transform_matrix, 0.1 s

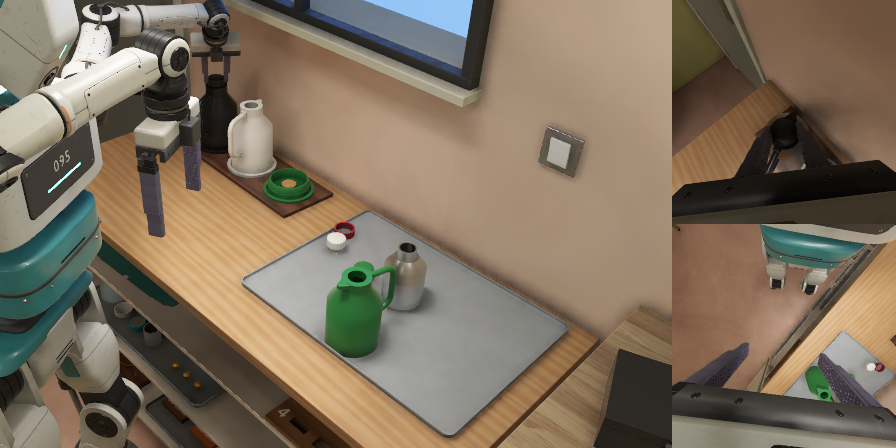R 371 -34 434, 0 0 -100, 0 100 0, 128. L 61 873 225, -21 43 -88, 90 44 0, 44. Base. Camera 836 -930 1107, -18 80 -58, 97 25 5
right matrix: -1.000 0.000 -0.001 0.371 0.000 1.000 0.001 -0.034 0.001 0.001 -1.000 0.434; gripper: 0.128
left matrix: -0.384 0.899 -0.210 0.061 0.789 0.437 0.431 0.873 0.479 0.000 -0.878 0.225; gripper: 0.044
base: 0.000 0.000 0.000

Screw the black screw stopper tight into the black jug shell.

right matrix: -1.000 0.000 0.000 0.371 0.000 1.000 0.001 -0.033 0.000 0.001 -1.000 0.434
left matrix: -0.091 0.995 -0.050 0.060 0.873 0.103 0.477 0.874 0.479 0.000 -0.878 0.225; gripper: 0.035
